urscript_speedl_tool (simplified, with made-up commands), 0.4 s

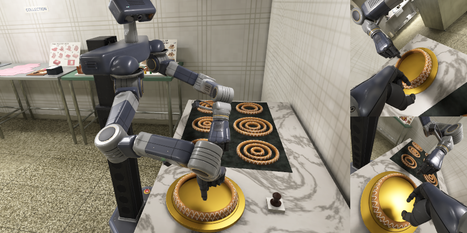R 67 531 556, 0 100 0, 27 0 96, 12, tips 15 27 124, 15 67 125, 7 42 71, -10 39 64, -21 39 59. L 121 531 744, 0 100 0, 27 0 96, 12, tips 15 -28 124, 15 -67 125, 6 -43 72, -10 -40 65, -21 -39 58. Base. Camera 617, -2 43 90, 100 5 0

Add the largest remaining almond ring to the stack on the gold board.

right: speedl(in_tool([-0.069, 0.218, -0.005, 0.00, 0.00, -0.02]), a=5)
right: rq_move(223)
right: set_thumb([0.000, 0.000, 0.000])
right: set_index([0.000, 0.000, 0.000])
right: set_middle([-0.001, 0.001, 0.003])
right: set_ring([0.000, 0.003, 0.004])
right: set_little([0.000, 0.000, 0.000])
left: speedl(in_tool([-0.064, 0.215, -0.004, 0.00, 0.00, -0.01]), a=5)
left: rq_move(222)
left: set_thumb([0.000, 0.002, 0.002])
left: set_index([0.000, 0.000, 0.000])
left: set_middle([0.000, 0.000, 0.002])
left: set_ring([0.000, 0.000, 0.002])
left: set_little([0.000, 0.000, 0.002])
set_base([0.000, 0.000, 0.000])
